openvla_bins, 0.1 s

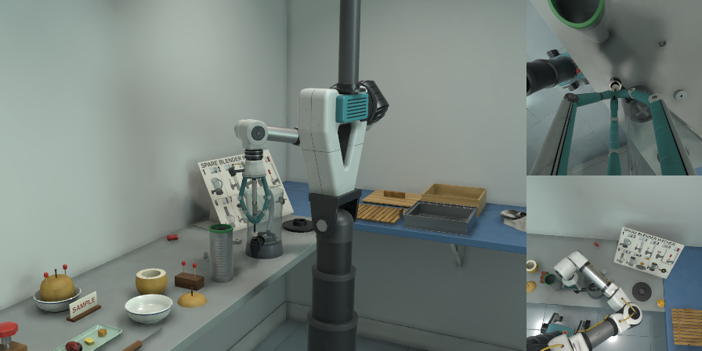R -28 146 1993, 1 98 18, -2 -18 98, 1, tips 0 -7 199, 6 4 198, -6 4 199. Base. Camera 716, 0 -98 -21

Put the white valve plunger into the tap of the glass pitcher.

128 130 128 128 128 128 0 128 128 128 128 128 128 128 128 128 128 128 128
